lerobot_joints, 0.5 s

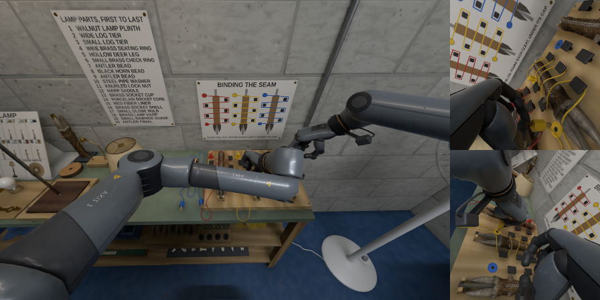R joints 100 97 -97 113 130 -52 -41, 531 -272 923, 0 0 -100, 45 90 0, 4, tips 18 32 107, 25 60 109, 6 44 75, -13 40 67. L joints 79 14 -80 96 39 -114 89, 521 -81 846, 4 43 -90, -99 -10 -9, 0, tips 16 -40 107, 24 -50 109, 6 -45 63, -14 -43 56. Torso joints 521. Base. Head 0 40. Camera 135 -1 1286, 77 0 -64, 0 -100 0
{"right_j1.pos": 99.7, "right_j2.pos": 97.1, "right_j3.pos": -97.1, "right_j4.pos": 113.0, "right_j5.pos": 130.5, "right_j6.pos": -51.7, "right_j7.pos": -40.9, "right_grip.pos": 4, "right_thumb_x.pos": 17.6, "right_thumb_y.pos": 31.7, "right_thumb_z.pos": 107.3, "right_index_x.pos": 25.2, "right_index_y.pos": 60.4, "right_index_z.pos": 108.9, "right_middle_x.pos": 5.6, "right_middle_y.pos": 43.9, "right_middle_z.pos": 74.8, "right_ring_x.pos": -13.1, "right_ring_y.pos": 39.9, "right_ring_z.pos": 66.5, "left_j1.pos": 78.9, "left_j2.pos": 14.2, "left_j3.pos": -79.9, "left_j4.pos": 96.2, "left_j5.pos": 38.8, "left_j6.pos": -114.2, "left_j7.pos": 88.7, "left_grip.pos": 0, "left_thumb_x.pos": 15.5, "left_thumb_y.pos": -40.4, "left_thumb_z.pos": 107.4, "left_index_x.pos": 24.1, "left_index_y.pos": -49.5, "left_index_z.pos": 108.8, "left_middle_x.pos": 5.6, "left_middle_y.pos": -45.1, "left_middle_z.pos": 63.2, "left_ring_x.pos": -13.6, "left_ring_y.pos": -43.0, "left_ring_z.pos": 56.4, "t1.pos": 520.9, "forward.pos": 0.0, "left.pos": 0.0, "turn_left.pos": 0.0, "pan.pos": -0.1, "tilt.pos": 39.9}

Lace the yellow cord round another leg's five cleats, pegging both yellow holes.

{"right_j1.pos": 99.7, "right_j2.pos": 97.1, "right_j3.pos": -97.1, "right_j4.pos": 113.0, "right_j5.pos": 130.5, "right_j6.pos": -51.6, "right_j7.pos": -41.0, "right_grip.pos": 4, "right_thumb_x.pos": 17.5, "right_thumb_y.pos": 31.9, "right_thumb_z.pos": 107.2, "right_index_x.pos": 25.1, "right_index_y.pos": 60.5, "right_index_z.pos": 108.9, "right_middle_x.pos": 5.6, "right_middle_y.pos": 43.4, "right_middle_z.pos": 75.3, "right_ring_x.pos": -13.2, "right_ring_y.pos": 39.9, "right_ring_z.pos": 66.6, "left_j1.pos": 80.0, "left_j2.pos": 14.9, "left_j3.pos": -82.1, "left_j4.pos": 96.5, "left_j5.pos": 40.4, "left_j6.pos": -112.4, "left_j7.pos": 90.4, "left_grip.pos": 0, "left_thumb_x.pos": 18.0, "left_thumb_y.pos": -47.2, "left_thumb_z.pos": 104.0, "left_index_x.pos": 23.2, "left_index_y.pos": -43.0, "left_index_z.pos": 104.3, "left_middle_x.pos": 5.6, "left_middle_y.pos": -45.1, "left_middle_z.pos": 63.2, "left_ring_x.pos": -13.4, "left_ring_y.pos": -43.0, "left_ring_z.pos": 56.3, "t1.pos": 521.4, "forward.pos": 0.1, "left.pos": 0.0, "turn_left.pos": 0.0, "pan.pos": -0.1, "tilt.pos": 39.9}
